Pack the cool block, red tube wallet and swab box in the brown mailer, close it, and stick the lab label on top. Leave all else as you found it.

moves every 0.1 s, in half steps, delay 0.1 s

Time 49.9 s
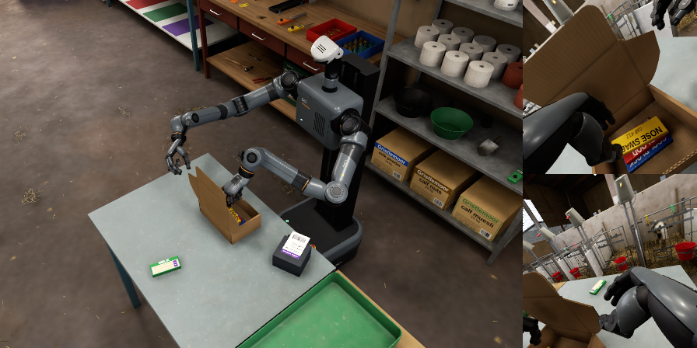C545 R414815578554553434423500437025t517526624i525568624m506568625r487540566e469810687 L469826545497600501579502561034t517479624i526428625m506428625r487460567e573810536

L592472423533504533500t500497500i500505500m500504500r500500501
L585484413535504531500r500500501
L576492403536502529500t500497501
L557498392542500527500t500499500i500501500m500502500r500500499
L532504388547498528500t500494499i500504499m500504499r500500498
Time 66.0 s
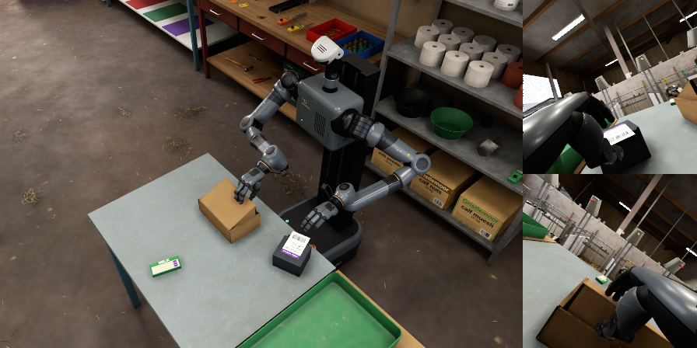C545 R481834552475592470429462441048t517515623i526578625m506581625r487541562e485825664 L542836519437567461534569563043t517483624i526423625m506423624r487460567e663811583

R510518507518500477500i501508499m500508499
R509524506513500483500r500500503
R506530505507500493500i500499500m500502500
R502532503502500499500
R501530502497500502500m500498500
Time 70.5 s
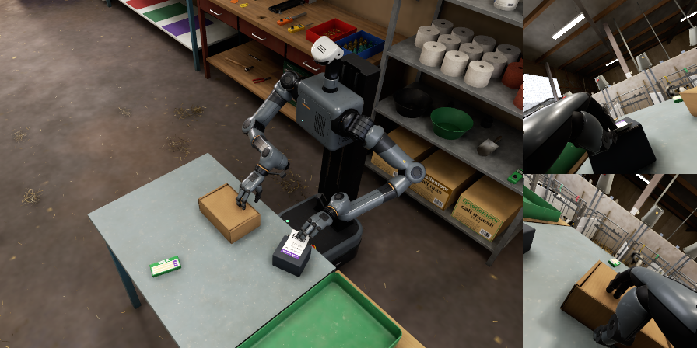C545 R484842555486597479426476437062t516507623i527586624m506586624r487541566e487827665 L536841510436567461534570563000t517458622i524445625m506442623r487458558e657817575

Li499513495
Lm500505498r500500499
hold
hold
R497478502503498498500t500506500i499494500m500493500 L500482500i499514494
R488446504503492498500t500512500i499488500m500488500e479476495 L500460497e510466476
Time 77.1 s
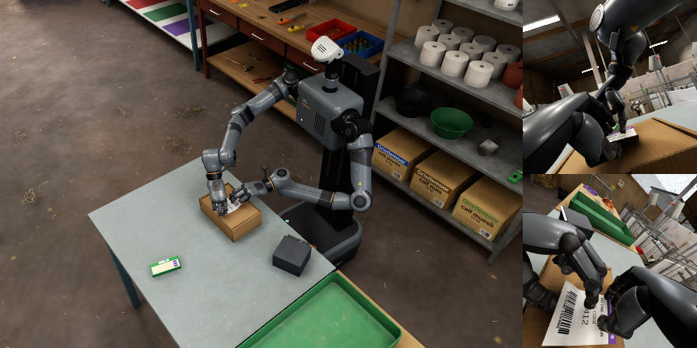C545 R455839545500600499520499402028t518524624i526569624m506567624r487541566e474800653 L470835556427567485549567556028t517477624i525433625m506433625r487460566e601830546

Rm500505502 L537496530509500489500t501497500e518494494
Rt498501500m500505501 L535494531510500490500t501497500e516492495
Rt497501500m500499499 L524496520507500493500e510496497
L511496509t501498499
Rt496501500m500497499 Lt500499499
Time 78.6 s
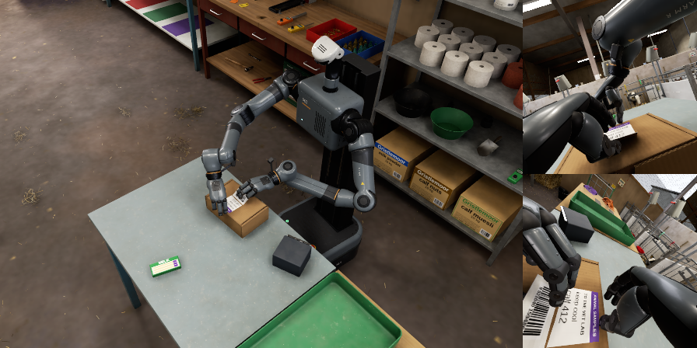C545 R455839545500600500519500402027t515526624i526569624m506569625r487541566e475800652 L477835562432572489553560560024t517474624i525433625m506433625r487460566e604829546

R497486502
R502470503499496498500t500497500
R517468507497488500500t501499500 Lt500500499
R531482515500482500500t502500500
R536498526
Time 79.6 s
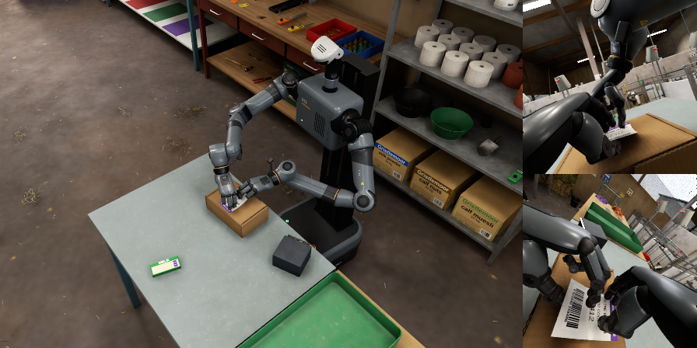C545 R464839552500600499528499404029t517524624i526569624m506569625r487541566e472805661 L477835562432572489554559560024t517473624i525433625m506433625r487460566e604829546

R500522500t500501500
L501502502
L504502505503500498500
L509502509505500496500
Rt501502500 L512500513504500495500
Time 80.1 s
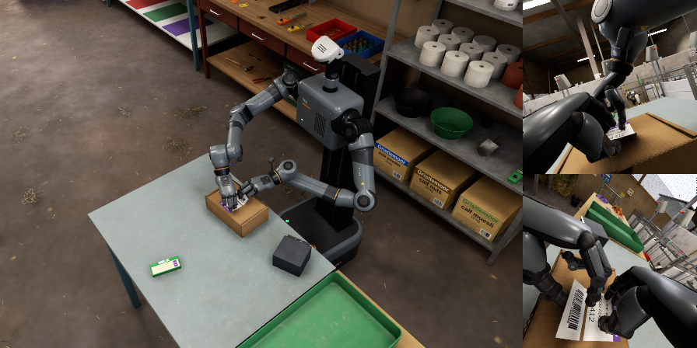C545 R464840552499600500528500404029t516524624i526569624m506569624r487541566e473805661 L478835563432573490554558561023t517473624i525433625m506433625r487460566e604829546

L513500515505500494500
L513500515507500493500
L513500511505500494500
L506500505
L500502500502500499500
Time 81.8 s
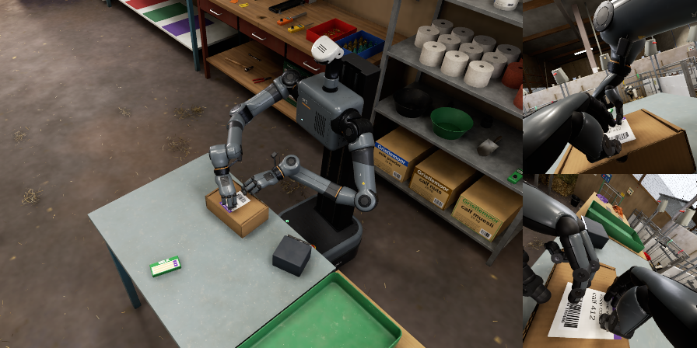C545 R464840552500600500528500404019t517530623i525565624m506565624r487541562e472805661 L483834566436577494557553563026t517474624i525432625m506432625r487460566e608828545

R517480513t500496501i500503501m500503501r500500501 L549464432490514503500e585424463
R534482530t500495501i500503500m500503500r500500505 L534470401478528504500e592396460
R538498539 L527478387471530501500e581392468
R534512537t500498500 L529486383470522497500e563408484
R522522524 L548490396475504489500e556406492
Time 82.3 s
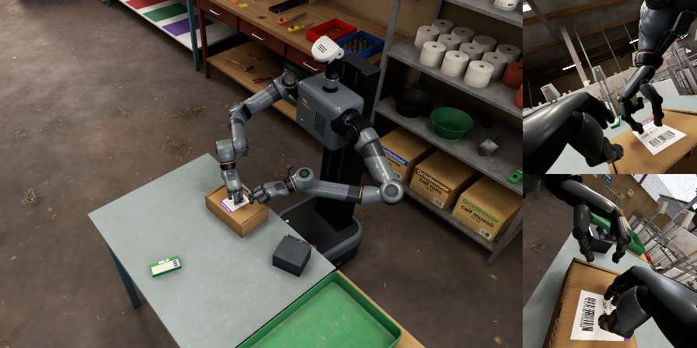C545 R472838559500600499528500404027t517525624i526569625m506569624r487541566e471808669 L493827540435575492567562540039t517481624i526425625m506425625r487460566e629804537

R510522510 L575486419479482481500e552392497
R506506505 L585484451483476480500
R507490507 L581486476487482482500
R509484509 L563490491491490487500e542444524
R512492513 L533496498e527484517
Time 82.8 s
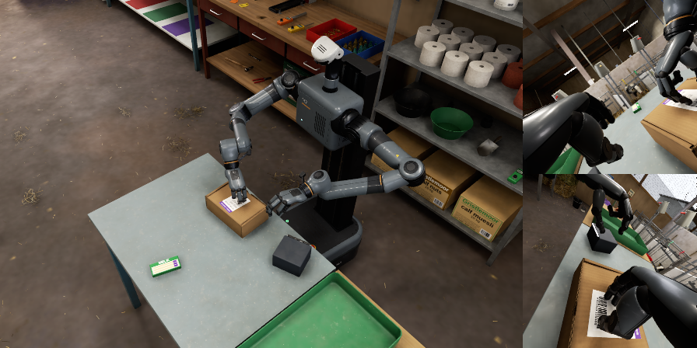C545 R474839561500600500528500404027t517525623i526569624m506569624r487541566e471810671 L512824527449582474571558540039t517481624i526425625m506425625r487460566e640781538

R513508515
R509520509
R502512503t500495500i500505500m500505500
R498484504t500494500i501506500m500506500
R485462513500504500500t500493500i501506500m500507500
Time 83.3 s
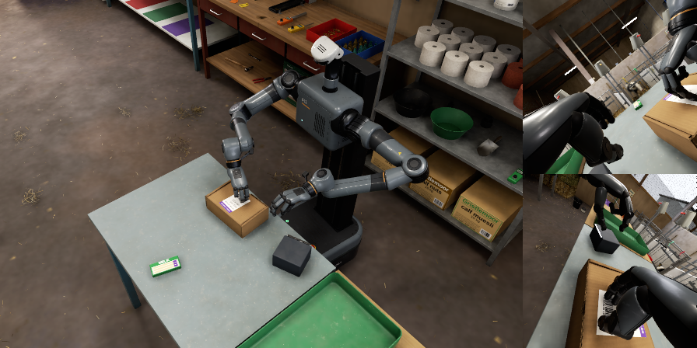C545 R476839564500600500528500404034t517521623i526573625m506572624r487541566e471810674 L514823527450582472571557540039t517481624i526425625m506425625r487460566e643779541

R456448534500510500500t500497500m500503500
R431450555500516500500i500501500
R423452564500518500500
R423454564502518499500
R424454562502518499500
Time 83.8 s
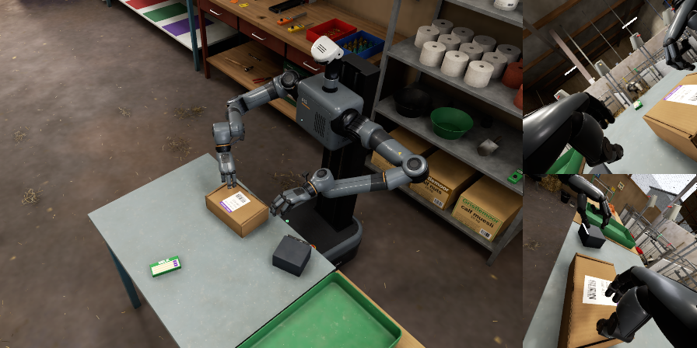C545 R460826577500600500515500401041t517518623i526576624m506576624r487541566e467805685 L514823527450582472571557540039t517481624i526425625m506425625r487460566e643779541

R436462551500516500500
R466480527
R490494507
hold
hold
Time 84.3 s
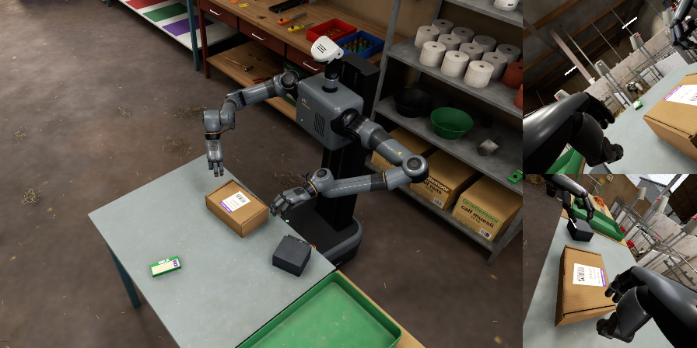C545 R451821584500600500508500400040t517518623i526576624m506576624r487541566e466803690 L514824527450582472571557540039t517481624i526425625m506425625r487460566e643779541

hold
hold
L502498503
L502498503
hold
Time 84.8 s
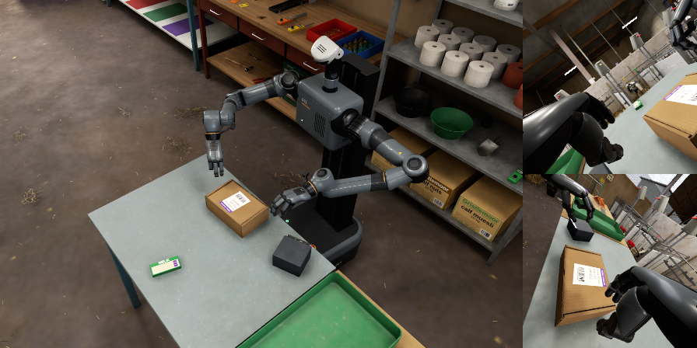C545 R451821584500600500508500400040t517518623i526576624m506576624r487541566e466803690 L515823527450582472571557540039t517481624i526425625m506425625r487460566e643779541

hold
hold
hold
hold
hold
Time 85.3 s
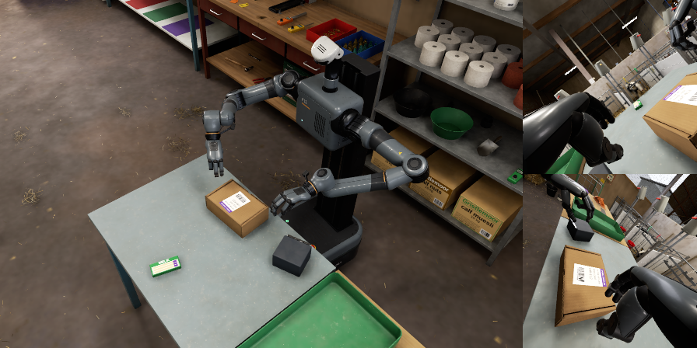C545 R451821584500600500508500400040t517518623i526576624m506576624r487541566e466803690 L514823527450582472571557540039t517481624i526425625m506425625r487460566e643779541

hold
hold
hold
hold
hold
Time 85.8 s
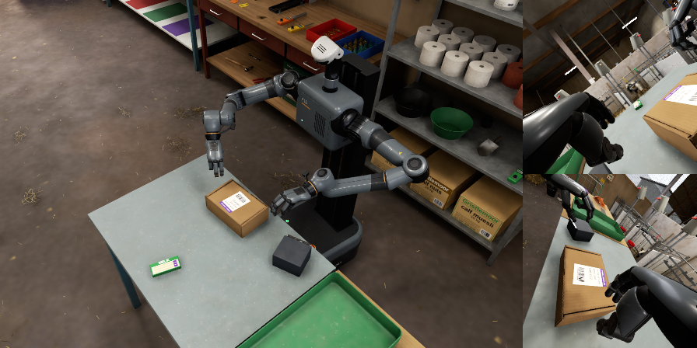C545 R451821584500600500508500400040t517518623i526576624m506576624r487541566e466803690 L514823527450582472571557540039t517481624i526425625m506425625r487460566e643779541

done
